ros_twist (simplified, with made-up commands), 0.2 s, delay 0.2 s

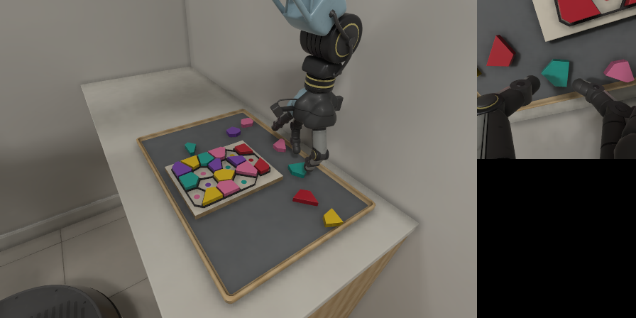R 890 -75 66, 0 0 -100, 23 97 0, 48, tips 0 -37 176, 30 125 157, 0 34 178, -30 125 157. Camera 509 -448 444, 37 70 -62, 89 -45 2

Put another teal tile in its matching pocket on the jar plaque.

twist: {linear: {x: -0.002, y: -0.001, z: -0.042}, angular: {x: 0.00, y: 0.00, z: 0.00}}
gripper: {position: 0.032}
thumb: {thumb_x: 0.000, thumb_y: 0.019, thumb_z: 0.000}
index: {index_x: 0.000, index_y: 0.000, index_z: 0.000}
middle: {middle_x: 0.000, middle_y: -0.020, middle_z: 0.000}
ring: {ring_x: 0.000, ring_y: 0.000, ring_z: 0.000}
